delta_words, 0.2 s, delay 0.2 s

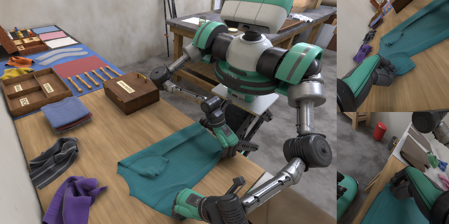R 244 627 515, 1 100 2, 65 1 -76, 0, tips 14 46 121, 22 57 125, 3 57 124, -12 52 122, -27 54 109. L 62 625 273, -5 100 5, 78 8 -63, 0, tips 17 -47 121, 21 -60 126, 5 -55 124, -12 -52 122, -28 -54 109. Base. Camera 641, 0 63 78, 100 0 0

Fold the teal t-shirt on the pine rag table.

R up 1 away 1 tipright 1t507534478i497476488m502489495r500500500l500500500 L left 2 up 15 away 4 tipnear 1 tipright 1t504466478i498527488m500510495r500499500l500499500 B500500500
